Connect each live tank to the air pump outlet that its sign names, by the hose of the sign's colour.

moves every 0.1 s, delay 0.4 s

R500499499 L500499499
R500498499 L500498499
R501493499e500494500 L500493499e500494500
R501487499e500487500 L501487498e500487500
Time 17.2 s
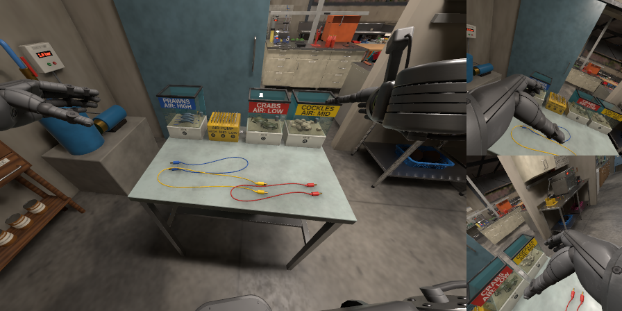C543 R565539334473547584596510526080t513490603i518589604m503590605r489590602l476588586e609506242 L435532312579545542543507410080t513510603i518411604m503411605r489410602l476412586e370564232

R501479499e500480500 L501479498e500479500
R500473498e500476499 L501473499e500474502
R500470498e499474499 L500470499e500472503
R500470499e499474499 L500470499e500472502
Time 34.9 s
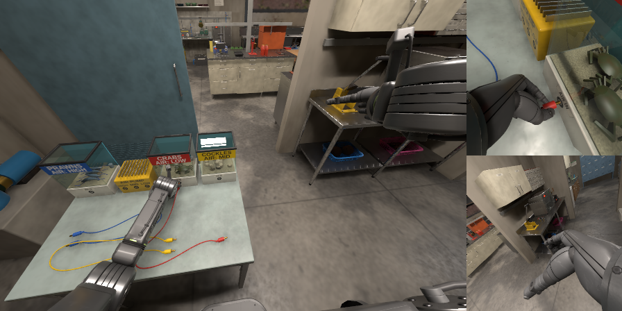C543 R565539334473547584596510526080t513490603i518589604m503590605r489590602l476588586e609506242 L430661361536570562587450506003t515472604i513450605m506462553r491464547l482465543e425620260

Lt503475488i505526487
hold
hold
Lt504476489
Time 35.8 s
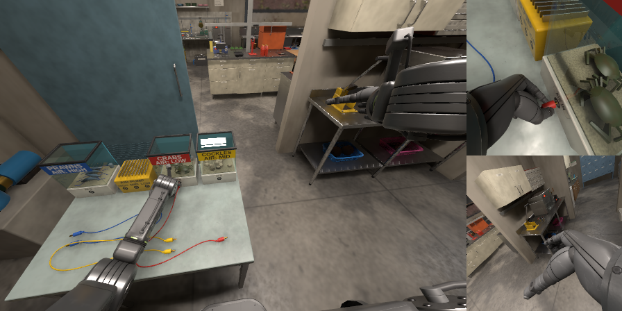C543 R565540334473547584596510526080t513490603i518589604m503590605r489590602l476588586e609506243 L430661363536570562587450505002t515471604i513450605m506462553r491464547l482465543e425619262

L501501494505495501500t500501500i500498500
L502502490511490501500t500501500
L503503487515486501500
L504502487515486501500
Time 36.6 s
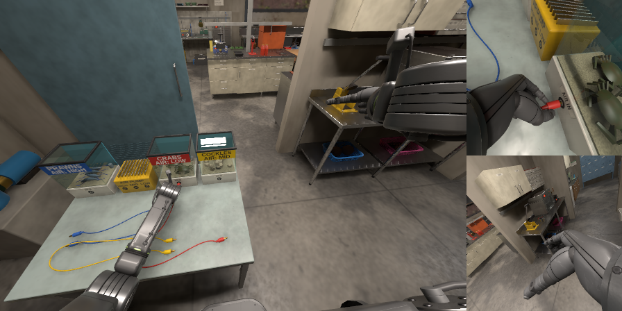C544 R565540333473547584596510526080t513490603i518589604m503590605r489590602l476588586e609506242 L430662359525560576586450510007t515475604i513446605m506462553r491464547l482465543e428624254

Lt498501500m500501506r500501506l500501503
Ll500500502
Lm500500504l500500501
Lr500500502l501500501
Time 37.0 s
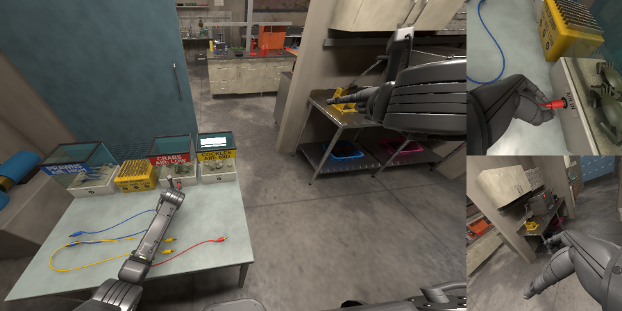C544 R565540334473547584596510526080t513490603i518589604m503590605r489590602l476588586e609506242 L431662358522556580586450512008t514475604i513445605m506463556r491465550l482467545e430625252

Lt500499501i500503500m499499502l501500503
L499500499t500497501i500505500
Lt500496500i500505500m500500501l500500502
Lt500494500i501506500
L499499498t500494500i501506500
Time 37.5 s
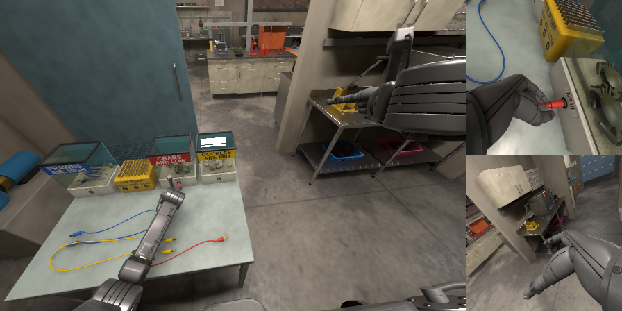C543 R565540333473547584596510526080t513490603i518589604m503590605r489590602l476588586e609506242 L431662358522556580586450512008t513476604i513445605m506464561r491466555l482467548e430625252

Li501506500
L499499499t500497499i500504499
Lt500491497i501510497m500500498r500500499l500500499
Lm500500497r500500497l501500498
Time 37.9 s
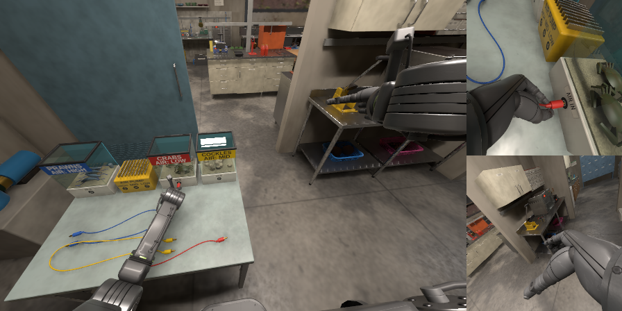C544 R565540333473547584596510526080t513490603i518589604m503590605r489590602l476588586e609506242 L431662358522556580586450512001t513471605i513451606m505464563r491466555l482467550e430625252

L500499501
L500498503t501490497i501507497m500500497l501500498
L500498504t501488497i501508497r500500498l500500498
L500497506t502487496i502509496m500500497r500500498l500500498
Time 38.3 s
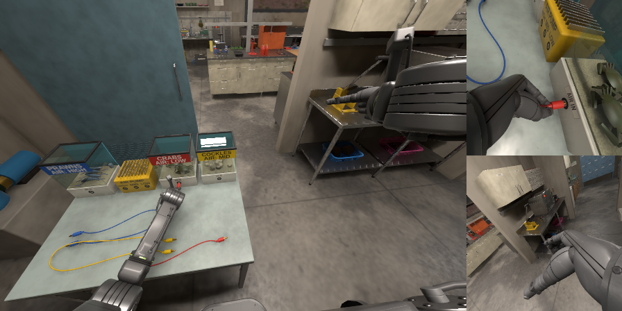C543 R565540334473547584596510526080t513490603i518589604m503590605r489590602l476588586e609506242 L431662358522556580586450512000t512470605i514456606m505464561r491466555l482467550e430625252

L500498508t502486496i502511496r500500498l500500498
L501498510t502485495i502512495m500500497r500500498l501499498
L501498512t502484495i502513495r500500498
L501498513t503484495m500500498r500499498l500499498
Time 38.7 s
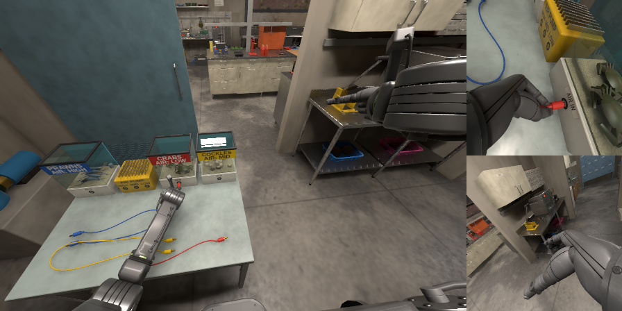C543 R565539334473546584596510526080t513490603i518589604m503590605r489590602l476588586e609506243 L430662359521556580586450512000t512470605i514456606m505464558r492466552l482467547e430625253

L501498514m500499498
L502496514t502484495r500499498
Lt503482494i498513494l500499499
hold
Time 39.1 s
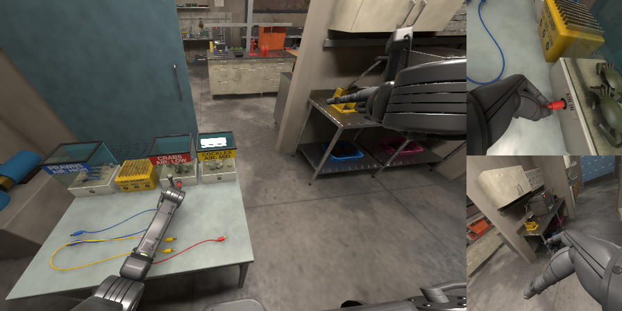C543 R565539334473546584596510526080t513490603i518589604m503590605r489590602l476588586e609506244 L431662360521557580586450513000t511469605i517456606m505463555r492466550l483466545e431624255

hold
Lr500499499
L502497511
L502497510
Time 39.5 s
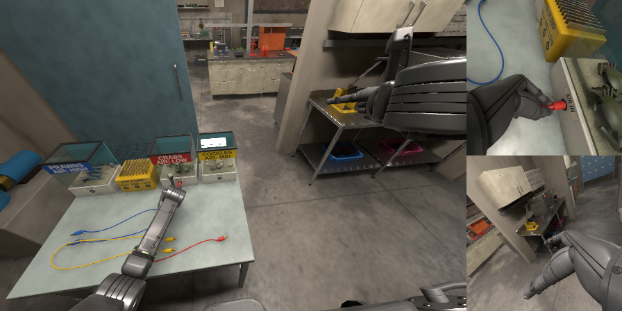C543 R565539334473546584596510526080t513490603i518589604m503590605r489590602l476588586e609506244 L431662362521557580586450513000t509468605i514457605m505462553r492465548l482465543e432624257

L502497504t505490497i501508497m500500502r500500501l500500501e496499501
L501496498t505503500i500495500m500501506r500501503l500501503
L500492491501503500500t504511500i499487500m500501507r500502507l501503505
L498486485500505500500t504513500i499487499m500500505r500501505l501502505
L497483479499510502500t501510500i499489499m500500502l500501504
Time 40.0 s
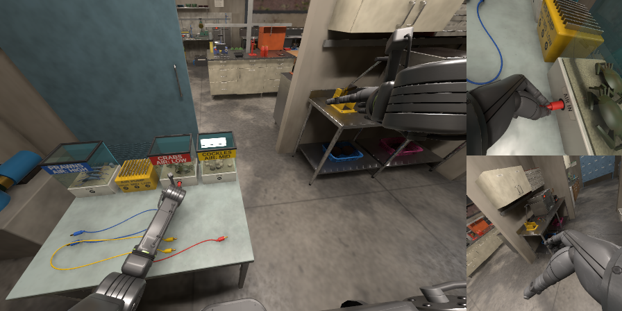C543 R565539334473546584596510526080t513490603i518589604m503590605r489590602l476588586e609506244 L431662361521557580586450513000t508468605i514456606m505462553r492464547l482465543e431624256

L497483476498516503500i499496500m500500502r500500502
L498485475498520504500t500501500
L499487475498522504500i500501500r500500502e465494478
L499490474498522505500
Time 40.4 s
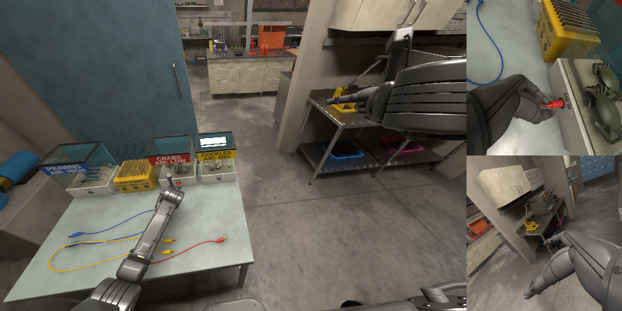C544 R565540334473547584596510526080t513490603i518589604m503590605r489590602l476588586e609506241 L430659357524557579586450509011t513477605i513443605m506463560r492466553l482467548e426625249

L500492474498522505500
L500494473498523506500
L501496472499523506500
L501497472499522506500
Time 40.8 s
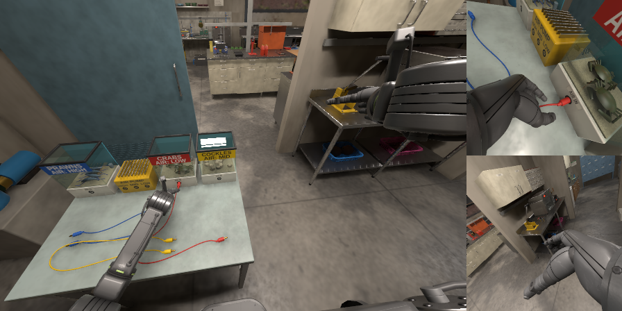C543 R565539334473547584596510526080t513490603i518589604m503590605r489590602l476588586e609506242 L430654349538560570589455490015t513480605i512441605m506464562r492466555l482467550e415624241

L501497472500522507500
L501498472500522507500e468479482
L501499472501522507500e469476483
L501499473501521507500
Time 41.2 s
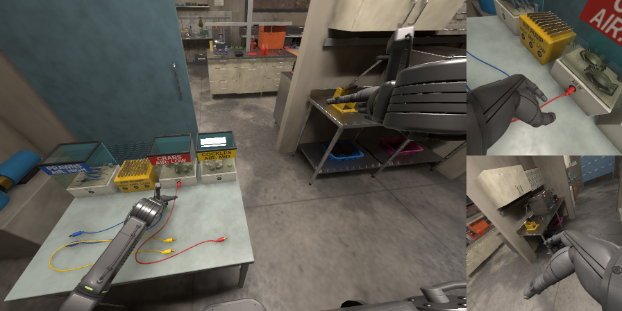C543 R565539334473547584596510526080t513490603i518589604m503590605r489590602l476588586e609506242 L431652339551565557586461467015t513480605i512441605m506464562r492466555l482467550e404619233

L501499472502521507500
L502499472503522508500
L502499472504522508500
L502500473504521508500
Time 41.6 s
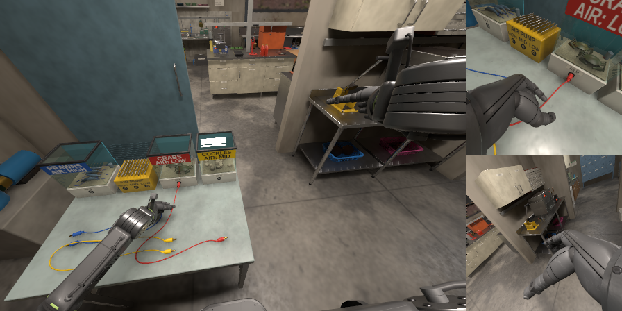C543 R565539334473547584596510526080t513490603i518589604m503590605r489590602l476588586e609506242 L432652329558569542578468445015t513480605i512441605m506464562r492466555l482467550e394612227

L502500473505521507500
L502502472505521507500
L503503472506521507500
L503506473507521507500
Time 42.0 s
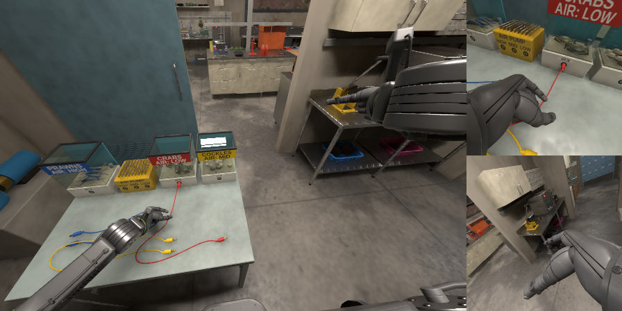C543 R565540334473547584596510526080t513490603i518589604m503590605r489590602l476588586e609506242 L433652319560574529563478426015t513480605i512441605m506464562r492466555l482467550e386603221

L503508474508520506500
L502510475508520506500
L502512477508518505500
L501514483507515504500
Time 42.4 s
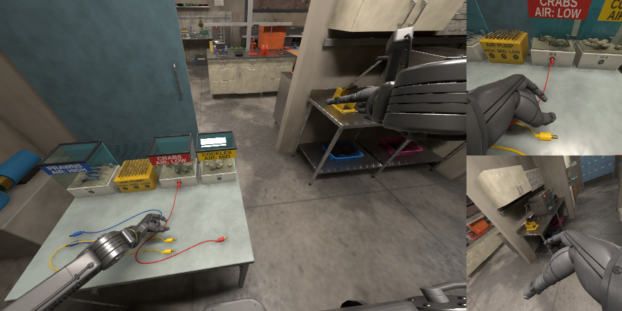C543 R565540334473547584596510526080t513490603i518589604m503590605r489590602l476588586e609506242 L433653309559578519544488411015t513480605i512441605m506464562r492466555l482467550e380594217

L501515489505512503500
L501511494503507502500
hold
hold
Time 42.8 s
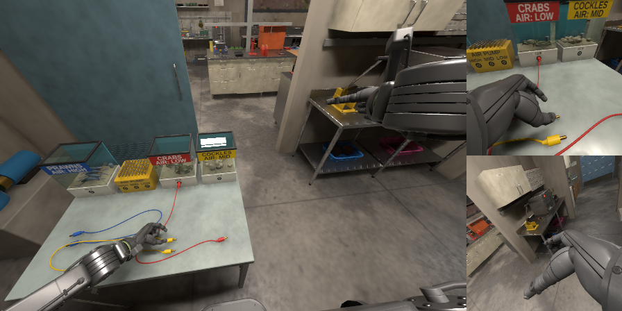C543 R565540334473547584596510526080t513490603i518589604m503590605r489590602l476588586e609506243 L434657301558581513522500402015t513480605i512441605m506464562r492466555l482467550e378590215

hold
hold
hold
hold
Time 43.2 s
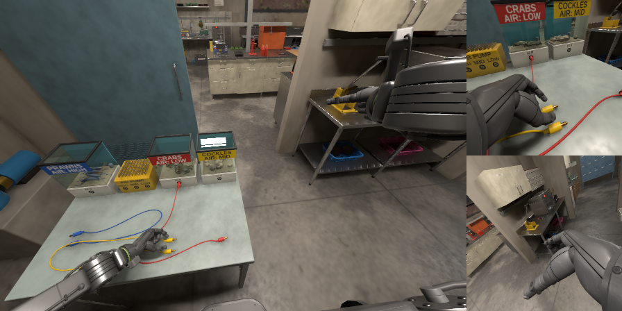C543 R565540334473547584596510526080t513490603i518589604m503590605r489590602l476588586e609506243 L434661299557581511514504401015t513480605i512441605m506464562r492466555l482467550e378590216

L501499499
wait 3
L500505505
L499511510
L498516512501500500500
L498518509
L499516505
L500513501
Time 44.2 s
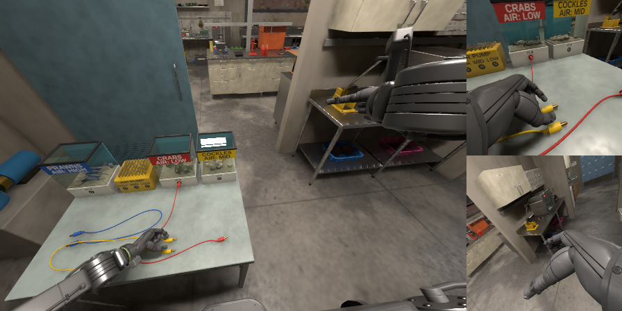C543 R565539334473547584596510526080t513490603i518589604m503590605r489590602l476588586e609506243 L434663300557581511514504401015t513480605i512441605m506464562r492466555l482467550e378591217

L500508499
hold
hold
Lt498501500
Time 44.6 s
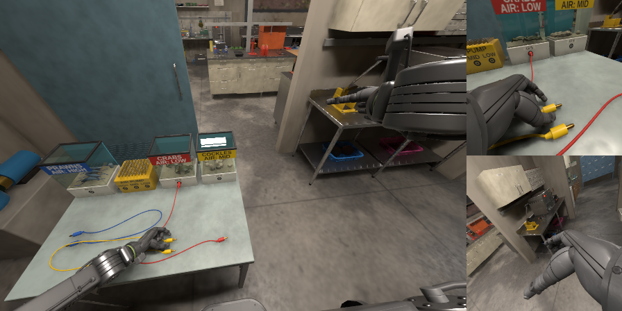C543 R565540334473547584596510526080t513490603i518589604m503590605r489590602l476588586e609506242 L434668303557581512514505401015t513480605i512441605m506464562r492466555l482467550e380595220

hold
Lt498498500i500503500
Lt498496500i500505500
Li500505500
Lt498495500i500505500
Lt498495500i501505500
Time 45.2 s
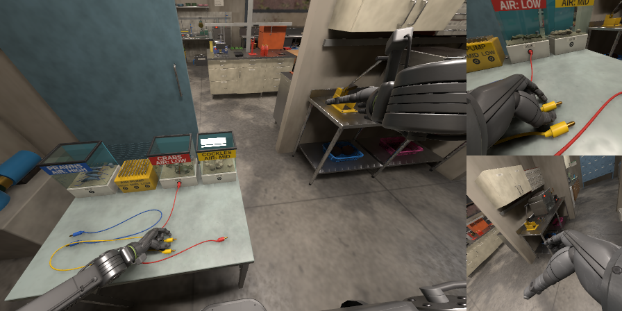C543 R565540334473547584596510526080t513490603i518589604m503590605r489590602l476588586e609506243 L434669303557581512514505401014t514479604i512441605m506464562r492466555l482467550e380596220

Lt498495500i501505500
L500501500t498494500i501506500
Lt498497499i500503499
Lt498491497i501508497m500500499r500500499l501500499
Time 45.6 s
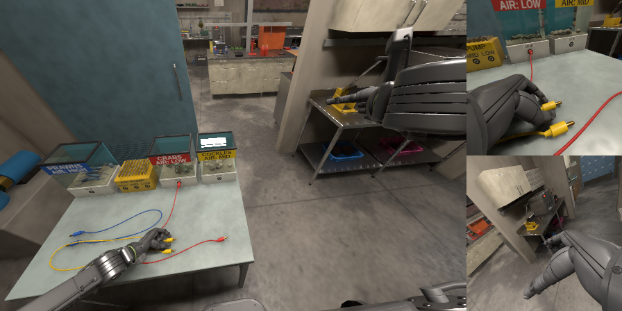C543 R565540334473547584596510526080t513490603i518589604m503590605r489590602l476588586e609506243 L434669303557581512514504401008t515476605i513447605m506463562r492466555l482467550e380596220

Lt499485495i502513495m500500497r500500497l501500498
L500500500t499483494i502514494
L500493500499499500500i503515494m500500497r500500498l501500498
L501485501498497500500m500500497r500500498l500500498
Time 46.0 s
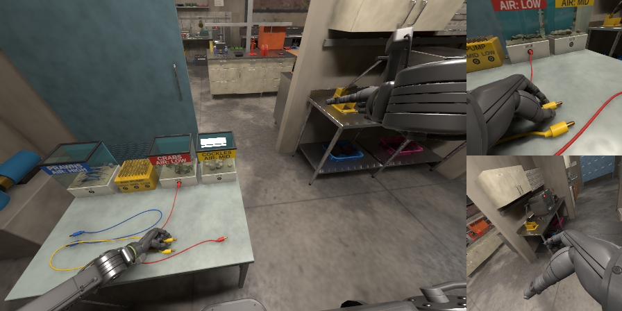C543 R565539334473547584596510526080t513490603i518589604m503590605r489590602l476588586e609506243 L434669303557581512514505401005t515474605i513450606m506463562r492466555l482467550e380596220

L504478504495493499500t500489497i502511497r500500498
L507476507492490498500t500493498i500507498m500500497r500500498l500500498
L511475511489486497500t500491498i500509497r500500498e499500509
L513475514487484496500t501490497i501511496m500500498r500500498l500499498e502504513
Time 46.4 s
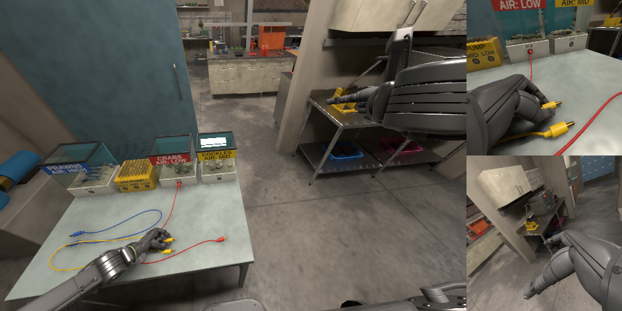C543 R565540334473547584596510526080t513490603i518589604m503590605r489590602l476588586e609506243 L434668303557581512515504401003t514473605i514451605m506463558r492466553l483467547e380595220

L516476517487483495500t501488496i502512496m500500498r500499498
L517478519487483494500t501486495i502513495m500499498
L519481520488482493500t502485495i503514495r499499499l500499499
L520485522488482493500t502484495i503515494r499499499
